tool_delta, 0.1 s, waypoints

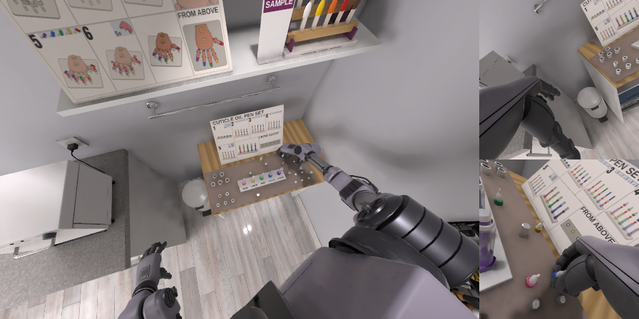R 276 926 424, 0 100 0, -77 0 64, 10, tips 15 36 124, 22 61 125, 5 61 125, -11 40 61, -27 38 55. L -290 731 -113, 0 100 0, 41 0 -91, 96, tips 15 12 123, 26 -105 124, 5 -106 125, -16 -106 122, -40 -102 103. Base. Camera 960, 0 92 40, 100 0 0

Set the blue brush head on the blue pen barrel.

R518498474500500469490t501513495i499493498m500493497r500501497l500500499 L500500499500500499500t500500500 B500501500
